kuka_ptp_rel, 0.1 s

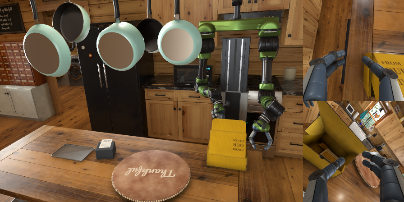R joints -26 -21 125 8 -58 44, 481 -65 1146, 97 3 -25, 22 -61 76, 42, tips 0 -30 146, 12 29 147, -12 29 147. L joints 3 17 87 41 -81 79, 654 184 1079, 48 2 -88, 1 -100 -2, 40, tips 0 29 146, 12 -28 147, -12 -28 146. Torso joints 826. Base. Camera 1911 57 1818, -87 -36 -35, -36 93 -7

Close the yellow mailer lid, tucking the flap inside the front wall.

R: PTP_REL {A1 -1.07, A2 1.88, A3 0.51, A4 -2.38, A5 -4.66, A6 -1.32}
R: GRIP(42.2)
L: PTP_REL {A1 -2.03, A2 2.61, A3 -3.95, A4 -1.76, A5 -0.12, A6 0.38}
